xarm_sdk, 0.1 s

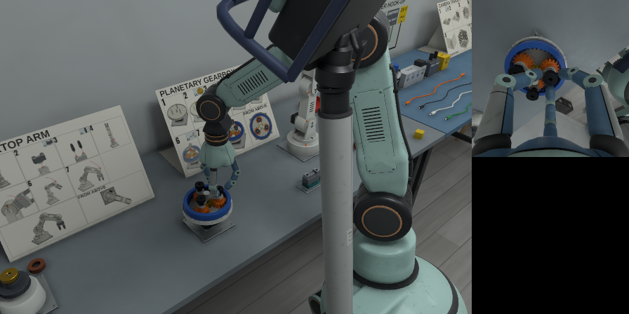R 324 196 915, 0 1 -100, -99 -17 0, 31, tips 0 -23 147, 20 12 147, -20 12 147. Base. Camera -353 646 1586, 65 -49 -58, -61 -79 -1
arm.set_servo_cartesian([324.2, 196.3, 915.4, -179.8, 0.3, -80.2])
arm.set_gripper_position(183)
arm.move_thumb(0.0, -23.4, 146.8)
arm.move_index(20.5, 11.6, 146.7)
arm.move_middle(-19.8, 11.5, 146.6)
base.move(0.0, 0.0, 0.0)

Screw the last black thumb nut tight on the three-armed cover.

arm.set_servo_cartesian([324.1, 196.3, 910.4, -179.8, 0.3, -68.2])
arm.set_gripper_position(181)
arm.move_thumb(0.0, -23.5, 146.8)
arm.move_index(19.7, 10.9, 146.6)
arm.move_middle(-19.5, 11.3, 146.5)
base.move(0.1, -0.2, 0.0)
